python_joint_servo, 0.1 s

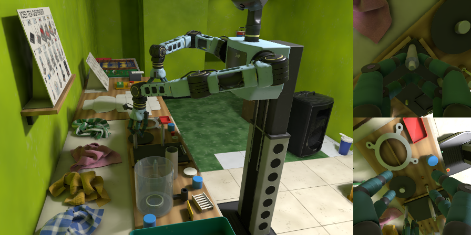R joints 108 76 -114 117 -89 83 66, 412 -325 1024, 0 0 -100, -90 44 0, 59, tips 19 -38 131, 19 38 131, -19 38 131, -19 -38 131. L joints 76 -12 -98 37 -96 70 -80, 552 -73 902, 8 -7 -99, -65 -76 0, 10, tips 19 13 129, 19 -13 130, -19 -5 128, -19 4 128. Torso joints 774. Base. Camera 640 1082 1484, -21 -89 -40, -97 23 2
right.servo_j([1.894, 1.324, -1.982, 2.042, -1.551, 1.447, 1.152])
right.gripper.move(0.059)
right.move_thumb(0.019, -0.038, 0.131)
right.move_index(0.019, 0.038, 0.131)
right.move_middle(-0.019, 0.038, 0.131)
right.move_ring(-0.019, -0.038, 0.131)
left.servo_j([1.329, -0.206, -1.708, 0.650, -1.670, 1.225, -1.395])
left.gripper.move(0.010)
left.move_thumb(0.019, 0.013, 0.129)
left.move_index(0.019, -0.013, 0.130)
left.move_middle(-0.019, -0.005, 0.128)
left.move_ring(-0.019, 0.004, 0.128)
torso.move(0.774)
base.move(0.000, 0.000, 0.000)

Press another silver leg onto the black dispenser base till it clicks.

right.servo_j([1.891, 1.315, -1.983, 2.027, -1.547, 1.444, 1.145])
right.gripper.move(0.060)
left.servo_j([1.297, -0.252, -1.710, 0.551, -1.665, 1.211, -1.447])
left.gripper.move(0.000)
left.move_thumb(0.019, -0.021, 0.106)
left.move_index(0.019, 0.034, 0.086)
left.move_middle(-0.019, 0.035, 0.088)
left.move_ring(-0.019, -0.035, 0.088)
